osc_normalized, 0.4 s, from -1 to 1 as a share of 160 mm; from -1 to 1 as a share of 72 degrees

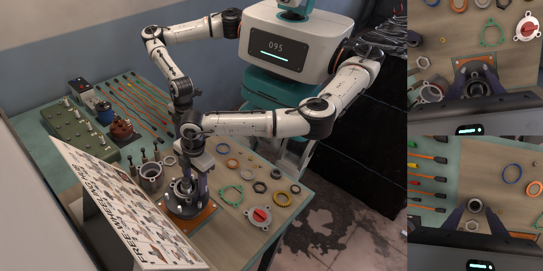R 387 -189 856, 0 0 -100, 10 100 0, 65. L 538 -3 893, -1 0 -100, 10 100 0, 57. Base. Camera 919 358 1602, -56 -47 -68, -65 76 1

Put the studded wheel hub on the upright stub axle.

[0.000, 0.000, 0.000, 0.000, 0.000, 0.000, -0.01, 0.003, 0.000, -0.122, 0.000, 0.000, 0.000, 0.31, 0.000, 0.000, 0.000]
